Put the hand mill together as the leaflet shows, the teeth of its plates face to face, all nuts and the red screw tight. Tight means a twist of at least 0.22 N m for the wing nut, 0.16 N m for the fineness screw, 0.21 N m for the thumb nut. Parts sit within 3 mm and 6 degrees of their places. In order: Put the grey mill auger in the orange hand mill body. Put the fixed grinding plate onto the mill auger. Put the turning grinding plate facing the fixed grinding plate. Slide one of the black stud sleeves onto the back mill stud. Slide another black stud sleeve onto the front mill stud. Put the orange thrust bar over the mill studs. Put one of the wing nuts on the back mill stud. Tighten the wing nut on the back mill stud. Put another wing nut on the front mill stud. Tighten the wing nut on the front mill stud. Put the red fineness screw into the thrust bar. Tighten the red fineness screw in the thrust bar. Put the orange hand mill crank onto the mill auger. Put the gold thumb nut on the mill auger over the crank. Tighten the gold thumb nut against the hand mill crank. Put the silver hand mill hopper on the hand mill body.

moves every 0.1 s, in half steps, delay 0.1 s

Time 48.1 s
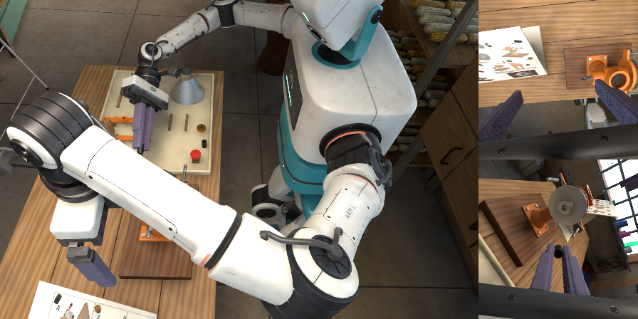C553 R452668379503531405445421473015e501641498 L462630304500600500493500600128e528585277

R501486458455504483500
R500492473472502489500
hold
hold
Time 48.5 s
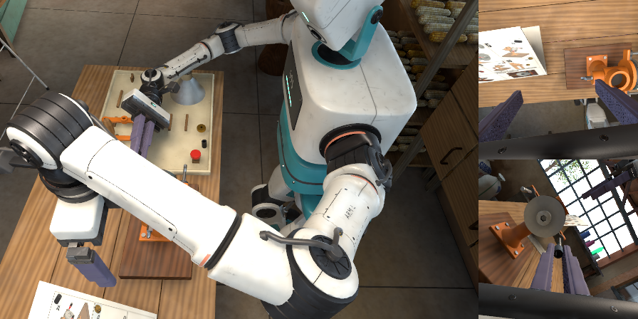C553 R452664372502500400436423499015e505658491 L462630304500600500493500600128e528585277

hold
R502500494
R501500490
R500500487
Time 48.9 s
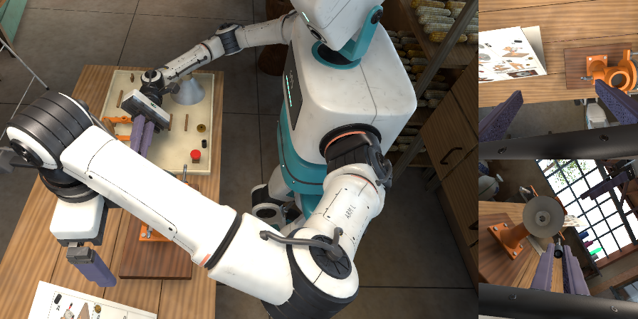C553 R452664371502500400436423499015e505658490 L462630304500600500493500600128e528585277

R500500487
R500500487
R501500484
R500500473
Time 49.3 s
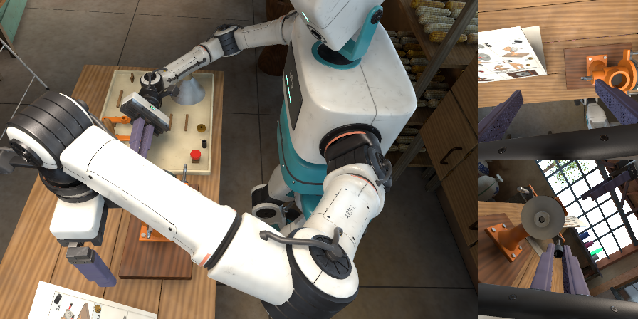C553 R452664368502500400436423498015e504659488 L462630304500600500493500600128e528585277

R500500460
R501500456e486498472
R500500460e487496475
R501500471e492500480
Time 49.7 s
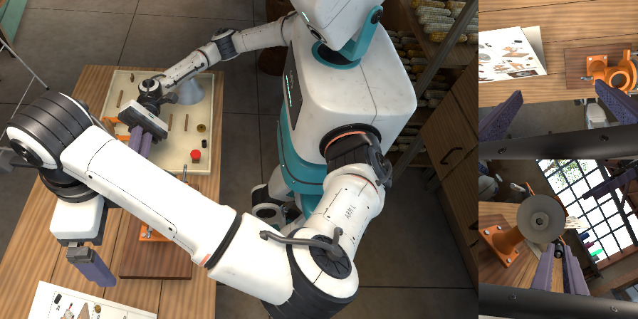C553 R452664361502500400436423499015e502659483 L462630304500600500493500600128e528585277

R501500484e495500490
hold
hold
hold
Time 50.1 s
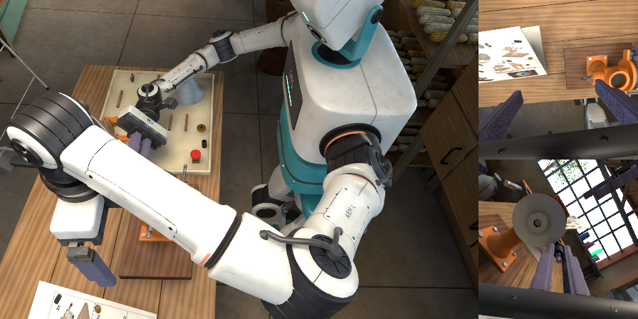C553 R452664357502500400436423499015e500659481 L462630304500600500493500600128e528585277

R501500498500500500514
R501500498500500500511
hold
hold
hold
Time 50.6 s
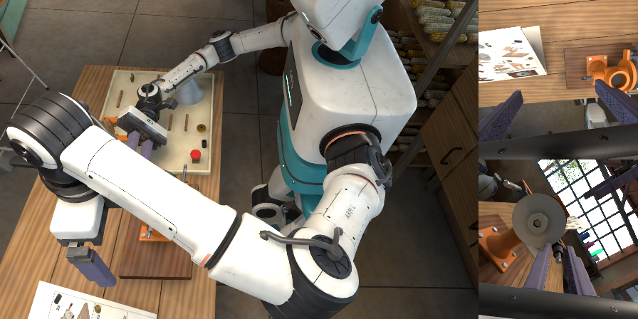C553 R452664356502500400436423499026e500659480 L462630304500600500493500600128e528585277

hold
R500500515
R500502538502500501500
R508504561514500502500
R517506577534500505500
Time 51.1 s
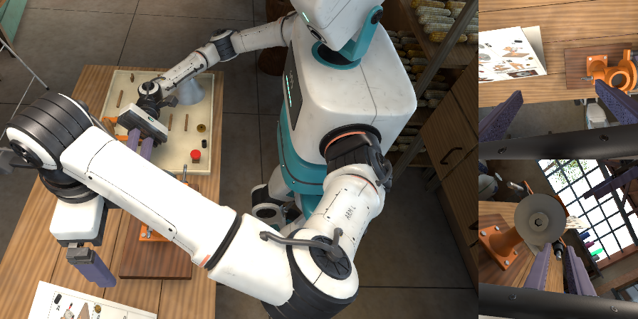C553 R452665360502501400436423498026e501659483 L462630304500600500493500600128e528585277

R530508577548498507505
R540512572553496506500
R546516567553496506503e502376551
R547518563553496506500
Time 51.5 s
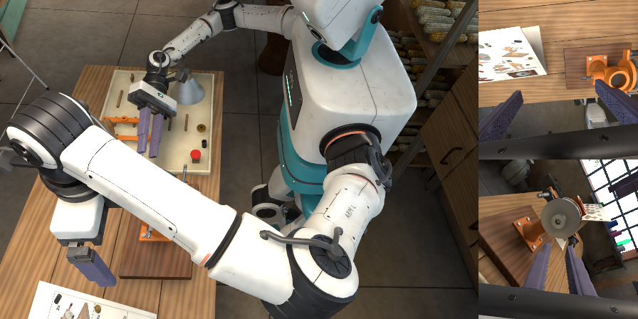C553 R458666377502532405440425473031e502638500 L462630304500600500493500600128e528585277

R549518562554496507500
R552520561555496505500
R550522560555494505500
R551522558555494505500
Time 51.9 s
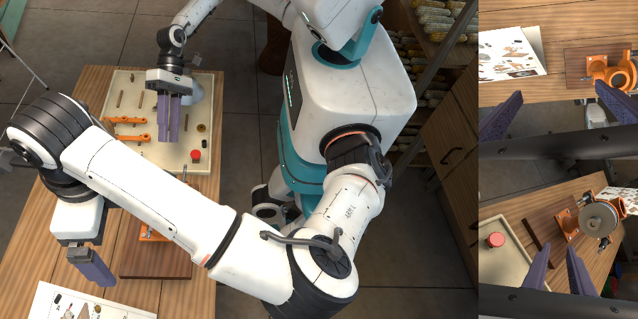C553 R469670390501566425444438445029e504614506 L462630304500600500493500600128e528585277

R551524556554494503500e495424471
R549526556554494503500
R546530553556492503505
R545536548556492503500
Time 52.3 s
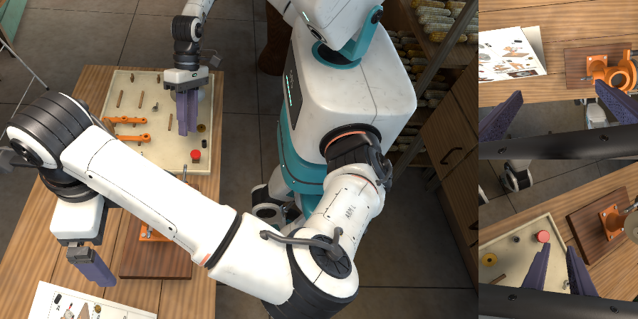C553 R480675403501590457448464423029e504598502 L462630304500600500493500600128e528585277

R537544541552494502500
R528554532544494501500e468472416
R515546519531496502497
R506522508515498500500
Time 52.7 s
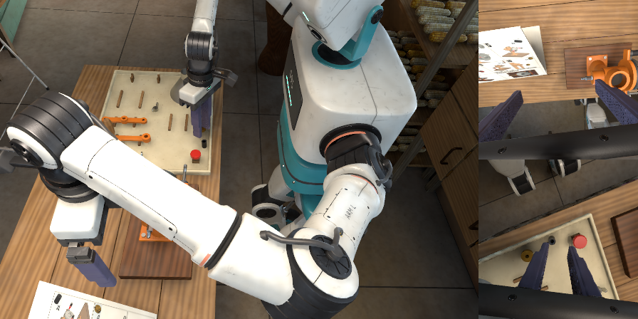C553 R488685412500600493452494412034e498589486 L462630304500600500493500600128e528585277

hold
hold
hold
hold
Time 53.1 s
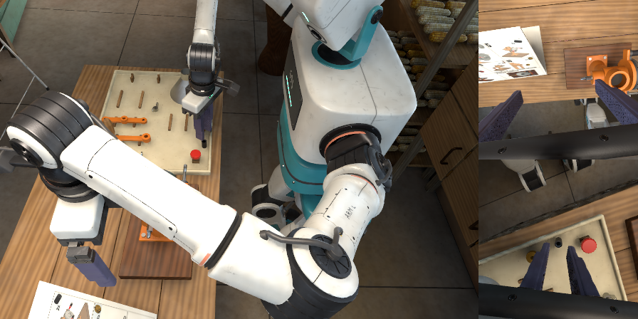C553 R489688413500600500453500412031e496589481 L462630304500600500493500600128e528585277

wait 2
R502522501
R500542500
R500544500
R500536500
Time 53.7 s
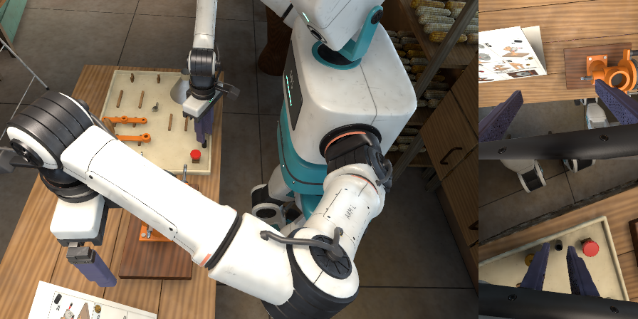C553 R489693413500600500453500412031e495591480 L462630304500600500493500600128e528585277

R500528500
R500518500
R498508499
hold
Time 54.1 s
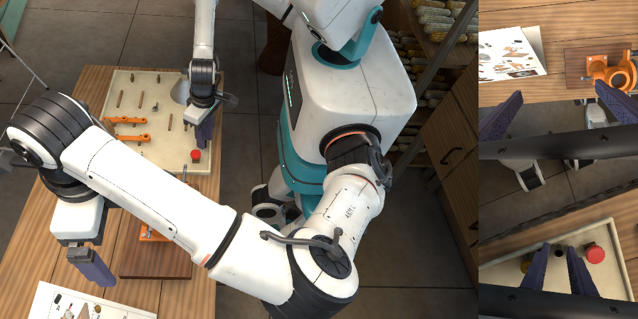C553 R489699413500600500453500412031e493595479 L462630304500600500493500600128e528585277

hold
R500500500500500500469
hold
hold
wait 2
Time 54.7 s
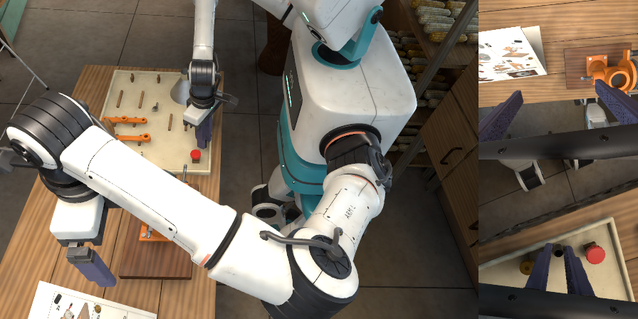C553 R489699413500600500453500412015e493595479 L462630304500600500493500600128e528585277

hold
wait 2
R501474498498500499500
R499448496492500499500
R497432489475500500500
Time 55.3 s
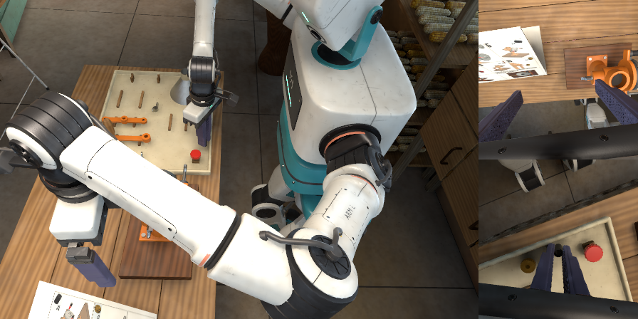C553 R489695413500600498453498412015e493594480 L462630304500600500493500600128e528585277

R497430478458500499500e546500593
R493438468451500497500
R491452462451500497500
R491462457450500499500
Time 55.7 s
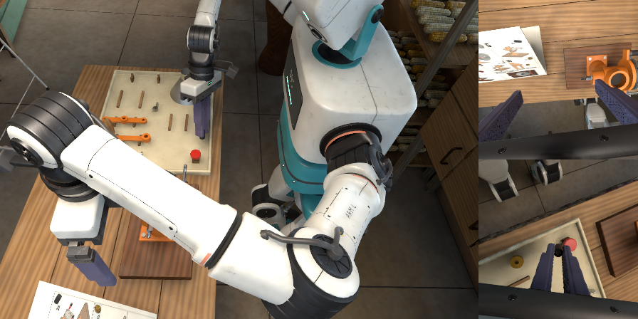C553 R488681408501595468453472416015e502594497 L462630304500600500493500600128e528585276

R491466455448500498500
R491470455448500498500
R489472455448502498500
R489474455448502498500
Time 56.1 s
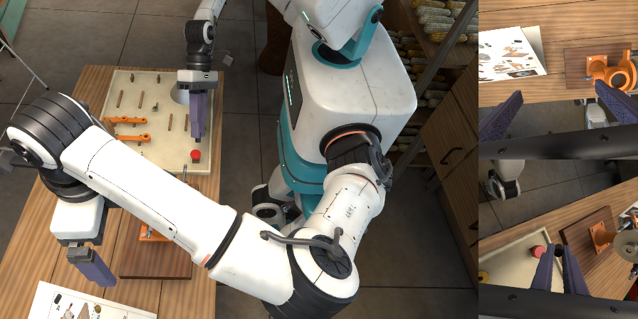C553 R486674398502576435453443433015e509606510 L462630304500600500493500600128e528585276

R490476453448500498500
R490478453448500500500
R490478453448502500500
R491480451448500498500
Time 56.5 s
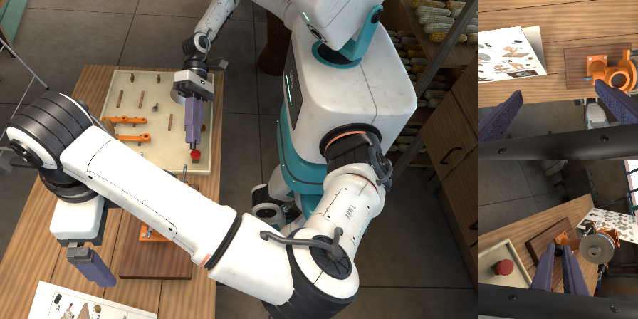C553 R484669387502545411451422460015e513623515 L462630304500600500493500600128e528585276

R491482449448500498500
R494486446450502499500
R498490449454502500500e521618454
R500494468471502499500e515572467
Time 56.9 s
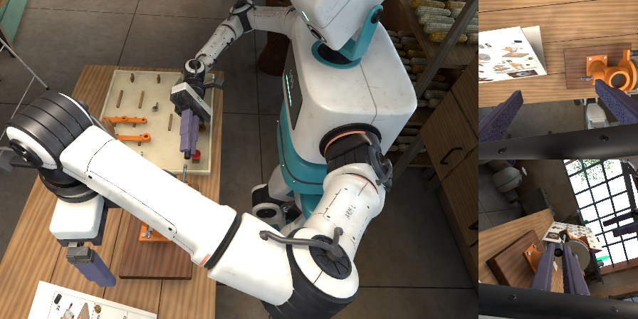C553 R482665376503508400450414492015e516649510 L462630304500600500493500600128e528585276

Re508526488
R500500500
hold
hold
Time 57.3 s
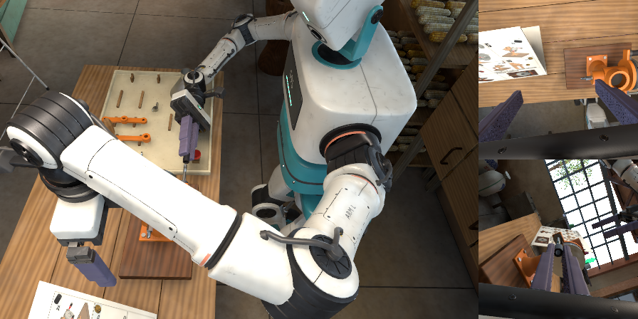C553 R482664373502500400450414500015e518659506 L462630304500600500493500600128e528585277

R502500494
R501500490
R500500487
R500500487
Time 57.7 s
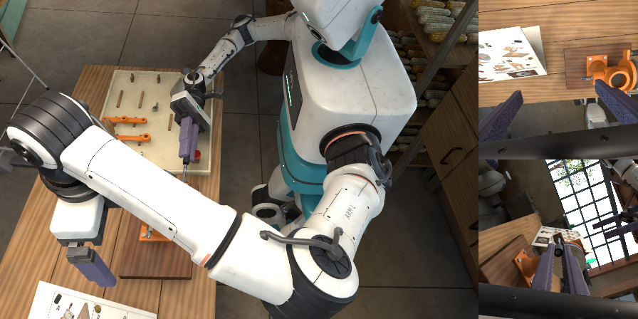C553 R482665372502500400450414499015e517659505 L462630304500600500493500600128e528585277

R500500485
R499500483
R500500473
R502500461
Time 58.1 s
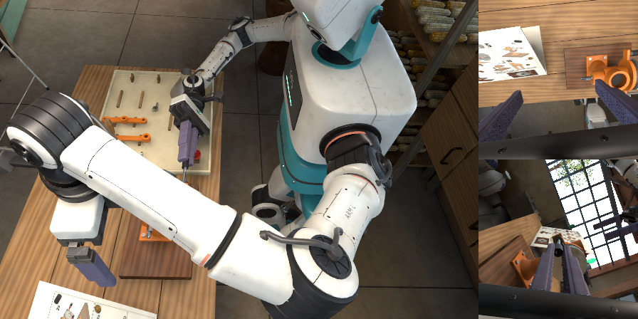C553 R481664368502500400450414499015e516660503 L462630304500600500493500600128e528585277

R501500456
R500500460
R501500471
R501500484
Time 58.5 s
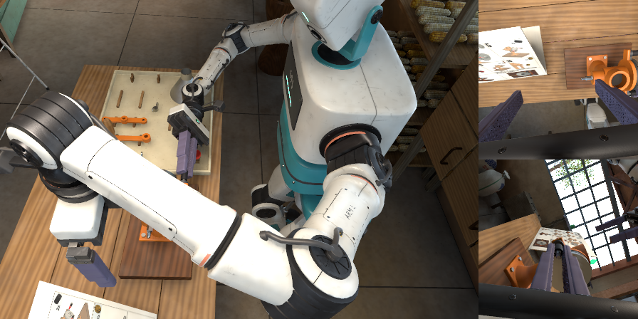C553 R482664359502500400450414499015e511661496 L462630304500600500493500600128e528585277

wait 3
R501500498500500500515
R501500496500500500512
hold
hold
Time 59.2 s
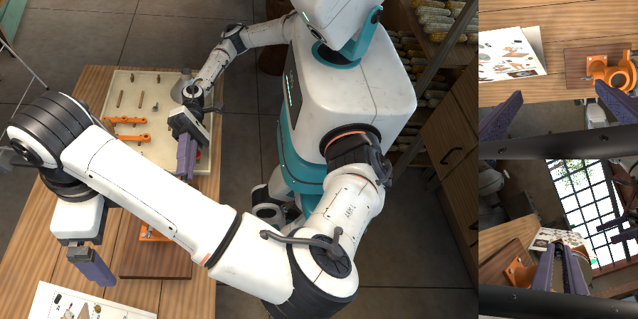C553 R482664358502500400450414499015e510661495 L462630304500600500493500600128e528585277

hold
hold
R499500516502500501500
R497500541
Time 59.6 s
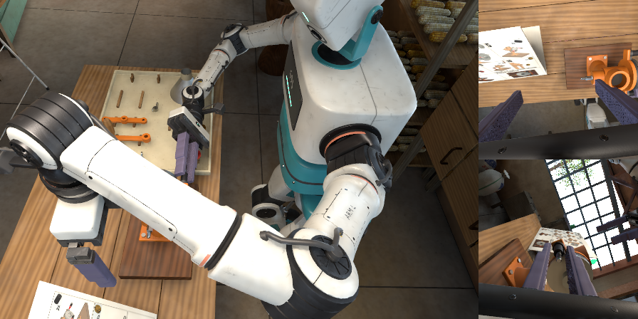C553 R482665358502500400450414499027e510661495 L462630304500600500493500600128e528585277

R487502565515498507500
R469508584534496513505e486392563
R450512591547496517500
R437514591551496518500
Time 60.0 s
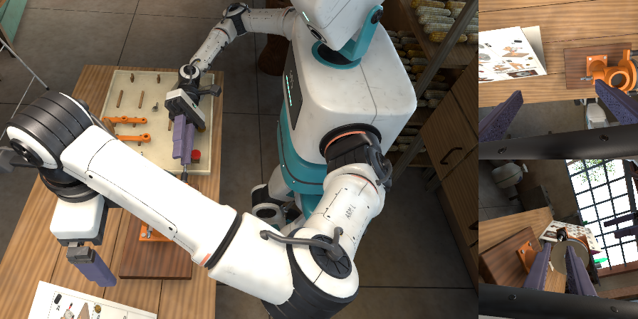C553 R477666374502517402456412483027e510649505 L462630304500600500493500600128e528585277

R429518590553494519507
R423520589553492517500
R420520586553490517500
R420522584554488515500e470430469 Le500500500
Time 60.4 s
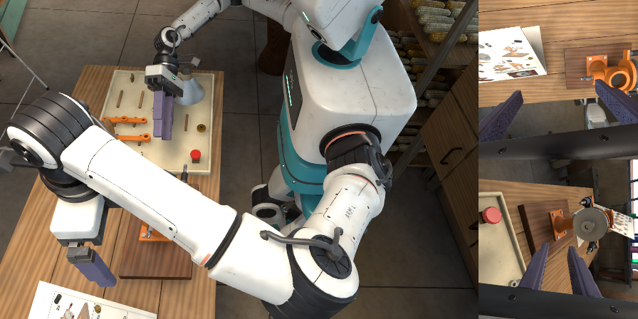C553 R461669393502554416469420448034e507626509 L462630304500600500493500600128e528585277

R420524584556488516504
R420524584555486513500
R421526582555484511500
R422530578555484511500
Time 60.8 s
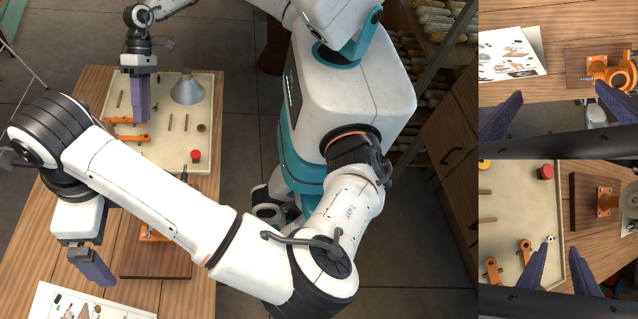C553 R444674412502583444483445418038e500614501 L462630304500600500493500600128e528585277

R426534573553484511504
R429540570554482509500
R441546559553482506500
R457556541545484504500
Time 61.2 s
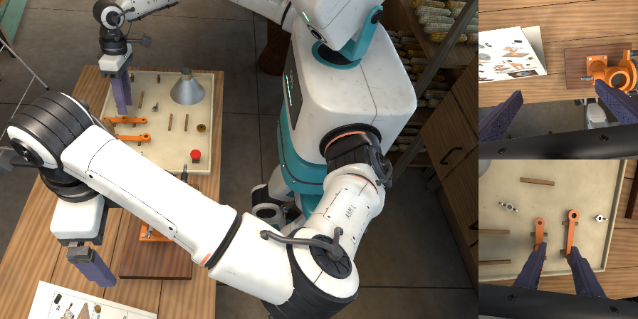C553 R428682429501598481497481402042e491609485 L462630304500600500493500600128e528585277

R476550522533488502500
R492528506
hold
R501502498
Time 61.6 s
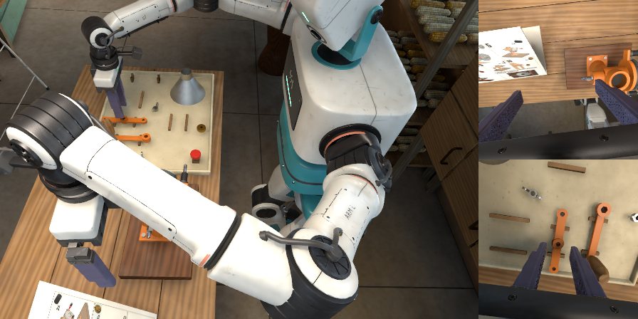C553 R424689433500600500504500400042e487611472 L462630304500600500493500600128e528585277

hold
R501514498
R502534501
R502544501
